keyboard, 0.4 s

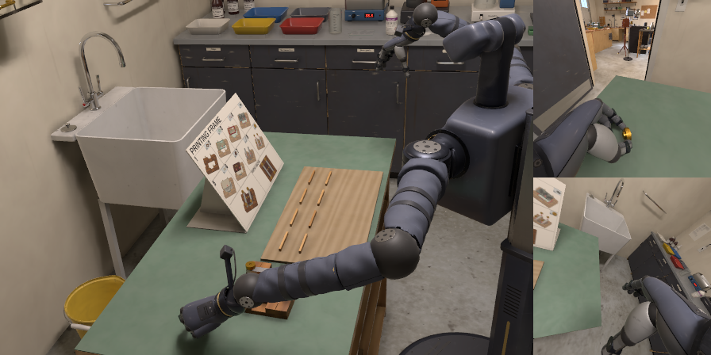R 365 673 1831, 0 100 0, -66 0 76, 96, tips 15 -12 123, 21 106 124, 4 106 125, -13 107 122, -28 104 102. L -245 940 1005, -22 80 56, 93 1 36, 10, tips 14 -30 124, 16 -64 126, 6 -45 63, -10 -43 56, -22 -41 51. Base. Camera 966, -4 50 87, 100 8 0

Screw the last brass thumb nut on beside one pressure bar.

L> a3 f1 s3 i3 e1 j2 x10 thumb 0 7 2 index -2 -7 2 middle 0 0 2 ring 0 1 2 little 0 1 1
